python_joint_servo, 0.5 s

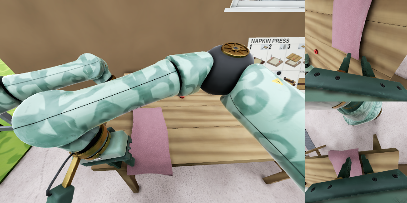R joints 124 -13 -94 99 151 -120 -28, 353 71 38, 0 -30 -95, 1 95 -30, 31. L joints 110 36 -88 93 131 -82 -102, 588 78 37, -1 -48 -88, -1 88 -48, 31. Torso joints 144. Base. Head -3 41. Camera 246 -4 361, 75 -4 -66, -5 -100 0
right.servo_j([2.169, -0.223, -1.635, 1.729, 2.630, -2.100, -0.493])
right.gripper.move(0.031)
left.servo_j([1.920, 0.631, -1.528, 1.618, 2.290, -1.434, -1.776])
left.gripper.move(0.031)
torso.move(0.144)
base.move(0.000, 0.000, 0.000)
head.move(-0.050, 0.721)

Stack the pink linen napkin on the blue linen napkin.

right.servo_j([2.185, -0.064, -1.479, 1.865, 2.528, -1.974, -0.422])
right.gripper.move(0.039)
left.servo_j([2.173, 0.545, -1.661, 1.599, 2.436, -1.713, -1.442])
left.gripper.move(0.039)
